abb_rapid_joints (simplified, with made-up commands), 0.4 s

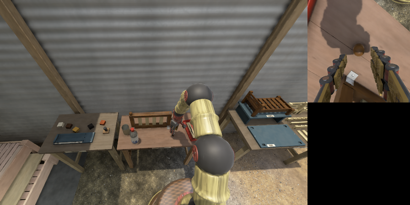R joints 10 39 34 83 1 25 -44, 604 -96 87, 0 1 -100, -55 83 1, 46. Torso joints 260. Camera 59 177 1082, 67 -10 -73, -15 -99 0
MoveAbsJ [9.8,38.5,33.8,82.7,1.1,24.6,-44.4], v10, fine, tool0;
g_MoveTo 46.5;
Set_torso [260.5];

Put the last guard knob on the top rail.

MoveAbsJ [9.6,39.1,34.3,82.5,0.1,23.2,-44.4], v30, fine, tool0;
